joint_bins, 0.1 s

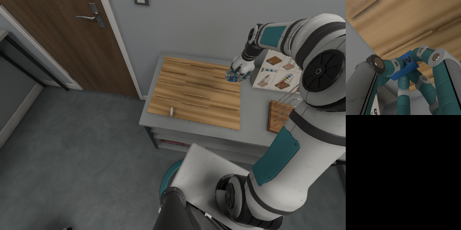R joints -18 24 99 0 52 -5, 595 176 174, 8 3 -100, 92 39 9, 10, tips 0 -13 147, 29 -8 151, 7 11 149, -7 11 148, -27 -8 150. Torso joints 641. Base. Camera -4 218 765, 37 21 -90, 49 -87 0

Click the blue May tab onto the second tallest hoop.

139 124 130 129 128 121 0 128 128 128 128 128 128 128 128 128 128 128 128 128 128 128 128 128 128 128
